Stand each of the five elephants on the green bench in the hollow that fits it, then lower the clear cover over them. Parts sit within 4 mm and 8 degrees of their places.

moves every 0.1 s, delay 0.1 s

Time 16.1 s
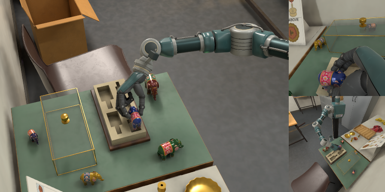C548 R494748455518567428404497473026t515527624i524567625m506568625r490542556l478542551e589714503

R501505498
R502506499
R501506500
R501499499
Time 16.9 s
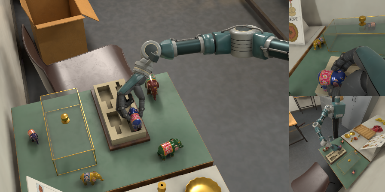C548 R493749455518567428404497473024t516528624i524567625m506567625r490542556l478542551e589715503

hold
R501494499
R501490499
R501491499
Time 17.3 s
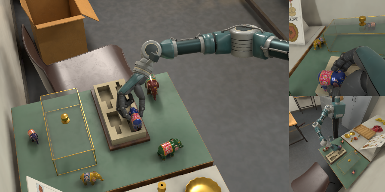C548 R494748455518567428404497473024t515527624i524567625m506567625r490542556l478542551e589714503

hold
hold
hold
R501499498499499502500
R501501499498499504500
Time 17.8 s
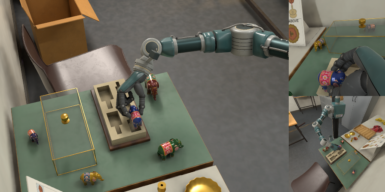C548 R494747455518567428404497473024t515527624i524567625m506567625r490542556l478542551e589714503

R501503499497499505500
R501502499497499505500
R502502499497499504500
R502504499t502512497i499494498m500495499
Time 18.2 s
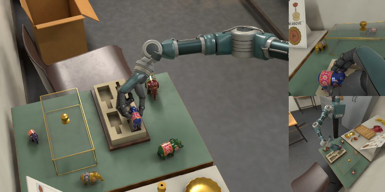C548 R493748455515565426405489471024t515527624i524567625m506567625r490542556l478542551e591717503

R501505499
R501504499
R501505499
R501499499
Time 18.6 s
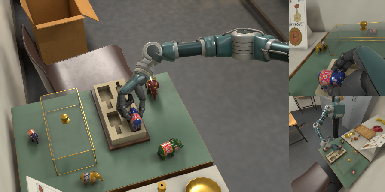C548 R493749455514565425405488471024t517528624i524568625m506567625r490542556l478542551e590718502

Rt498510497i499492498
hold
hold
hold
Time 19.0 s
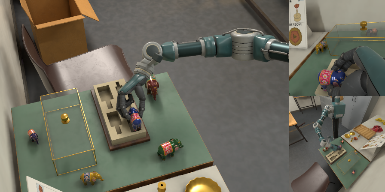C548 R493749455514565425405488471024t516528624i524568625m506567625r490542556l478542551e590718502

hold
R501495499
R501492498
R501493498
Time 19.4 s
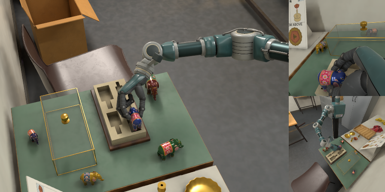C548 R493748455514565425405488471024t515528624i524567625m506567625r490542556l478542551e590718503

hold
hold
hold
R502500500501501501500
R502503500503502501500
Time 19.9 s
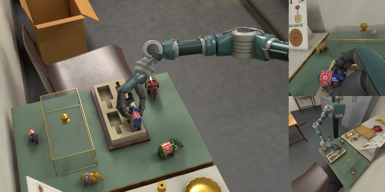C548 R493747455514565426405488472024t514528624i524567625m506567625r490542556l478542551e591717503

R502505500
R502505499
R501505499
R501499499
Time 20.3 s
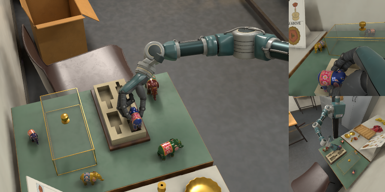C548 R494749455512567427405488473024t515528624i524567625m506567625r490542556l478542551e592718504

hold
R501499498
hold
hold
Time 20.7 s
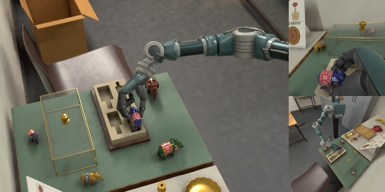C548 R494749455513567427405488473024t515528624i524567625m506567625r490542556l478542551e592718504

hold
hold
R502496498
R502492498
R501493499
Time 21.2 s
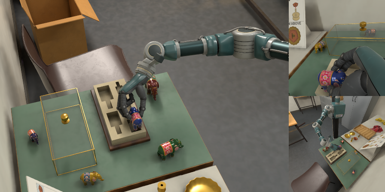C548 R494748455513567427405488472024t514528624i524567625m506567625r490542556l478542551e592717504

hold
hold
hold
R501500499t502511498m500494498
R501502499499501501500
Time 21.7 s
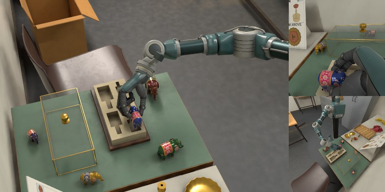C548 R494747455513567427405488473024t514527624i524567625m506567625r490542556l478542551e592717504

R501504500
R501505500
R500504499
R501504498
